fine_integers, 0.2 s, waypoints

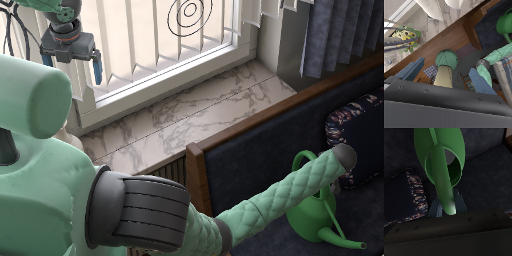R 834 -582 321, 46 27 -85, -50 87 0, 26. L 484 58 930, 4 3 -100, -1 -100 -3, 110. Camera -540 -451 1851, 69 15 -71, 20 -98 -2
83408,-58152,32109,-6730,25014,1926,2588,48394,5821,92996,-31113,89,-689,11000

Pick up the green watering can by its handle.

82664,-57601,32484,-8760,24594,2390,1553,48348,5838,92997,-31113,88,-697,11000
